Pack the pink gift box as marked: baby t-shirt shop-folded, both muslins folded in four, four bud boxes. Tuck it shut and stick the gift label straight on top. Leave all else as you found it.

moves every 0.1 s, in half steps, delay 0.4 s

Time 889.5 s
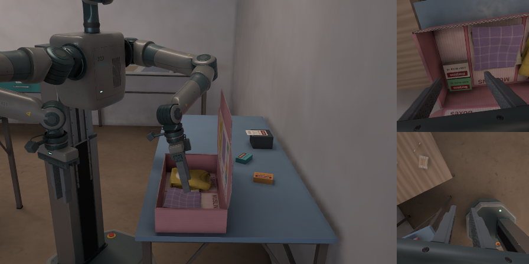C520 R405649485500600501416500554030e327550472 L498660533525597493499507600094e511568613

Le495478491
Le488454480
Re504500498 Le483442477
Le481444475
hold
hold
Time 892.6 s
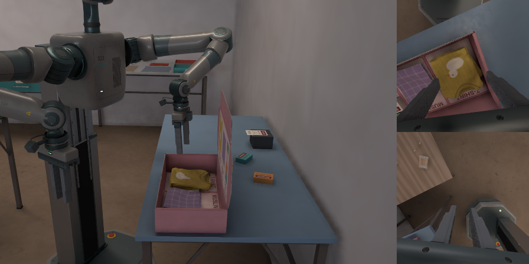C520 R405649485500600501416500554030e327550471 L491656612506600499524500597104e530544668

L512502625504524508500e452544673
L516500623504526505500e441532667
L520500624502528504500e425534665
L530500622502530501500e417522656
L541500617500530500500e409516644
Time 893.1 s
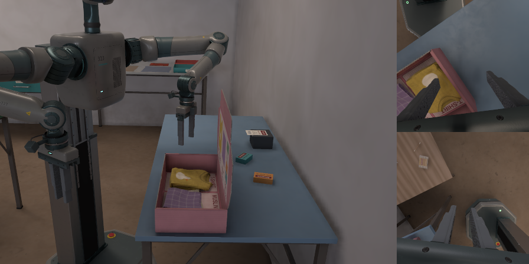C520 R405649486500600501416500554030e327550472 L494657637500600500540500592104e528552703

L555500611498530499500e404516630
L565500606500528497500e406514615
L575500599500530497500e416510595
L584500588500532497500e432504569
L591498563498534496500e455498538
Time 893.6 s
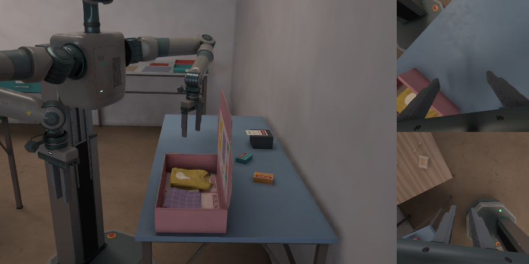C520 R405648486500600500416500554030e327550471 L500657662498600501558501582104e513558737

L594498535496538495500e483494515
L599500509492538494500e505494496
L603502488491538493500e520492480
L610502479488538493500e532494469
L615504473486538492500e537496465
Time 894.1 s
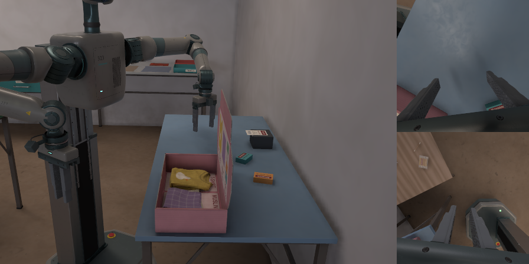C520 R405648486500600500416500554030e327550471 L516657680499600499574501567104e496560756

L617504469486538492500e541496456
L617506467486536492500
L614508464486536492500
L610508459486536492500
L602510447485536493500
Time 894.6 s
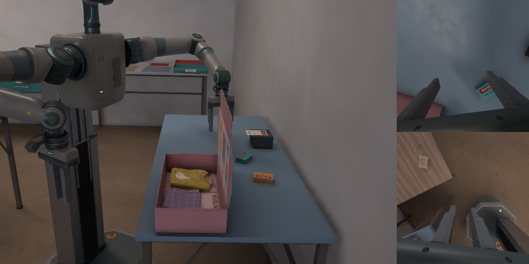C520 R405648486500600500416500554030e327550471 L539658677502600491590502544104e499559753

L595510432485534493500
L585512417484532495500e555518419
L575512404485530496500
L564514395485528496500
L555518390484528498500
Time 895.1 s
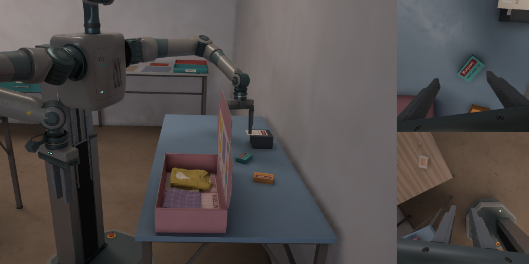C520 R405648486500600500416500554030e327551472 L562660668502598481598502519104e509560742

L546522389486526499500
L540524387487524497500
L533530386488520499500e536540391
L527536387491518498500
L518536395493514499500
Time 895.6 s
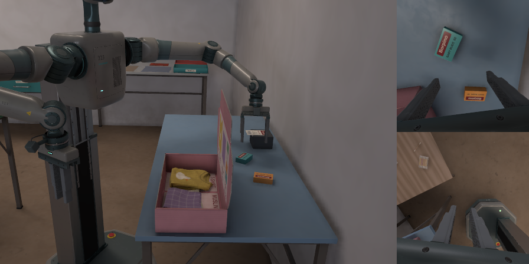C520 R406649485500600500416500554030e327550471 L577664648498596471600501497104e520565724

L511536407494512498500
L505526431496508499500
L500520454
L500508474498502499500
L499504492498502499500
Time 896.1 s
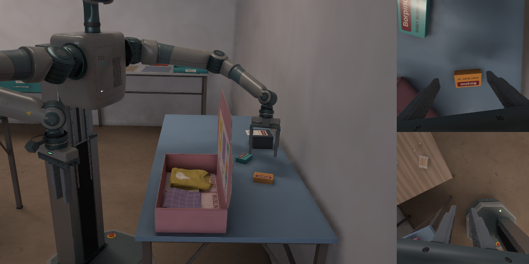C520 R405649485500600500416500554030e327550472 L583671625493593465599501483104e528574702

hold
hold
L499498502
hold
L497500500
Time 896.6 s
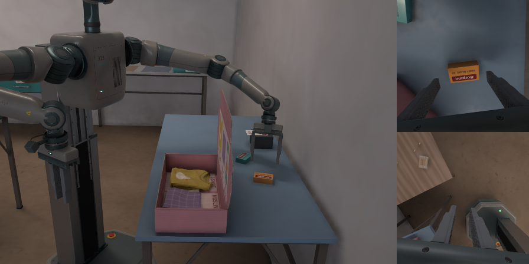C520 R405649485500600500416500554030e327550472 L584674617492593464598500480104e529579693

L498504499
L498512493
L499520489503502500500
L498530483
L498538480504504498500
L496544479504502498497
L495546481504502498500e498528453
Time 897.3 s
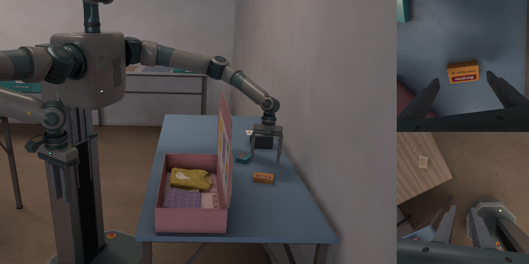C520 R405649485500600500416500554030e327550472 L584675616492593463598500479104e529580692

L493544482e499528456
L495544486e496528459
L496536489
L498524493
L498514496
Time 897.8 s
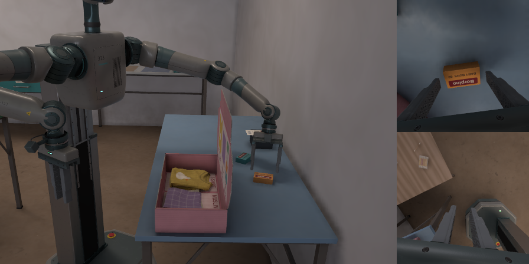C520 R405649485500600501416500554030e327550472 L583684611492594466597500478101e529585685

hold
hold
hold
L498498503
hold
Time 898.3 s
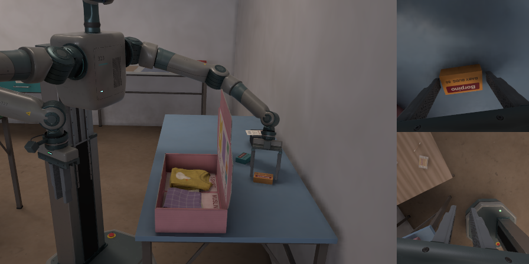C520 R405649485500600501416500554030e327550472 L583690609492594467597500477101e528589679

hold
L499498502500500500497
L499498502500500500496
L499498502500500500497
hold
L498498503500500500497
hold
L498498503500500500497
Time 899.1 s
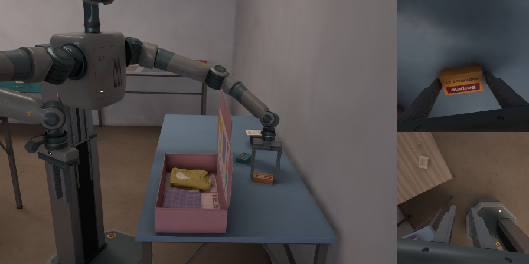C520 R405649485500600501416500554030e327550472 L583691609492594467597500477097e528589679

hold
L499498502500500500497
hold
L499498502500500500497
hold
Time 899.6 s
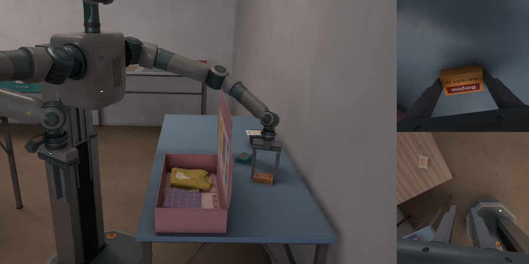C520 R405649485500600501416500554030e327550472 L583691609492594467597500477089e528589679

hold
hold
L498498503498500499497
L498498503498500499496
L498498503500500500508
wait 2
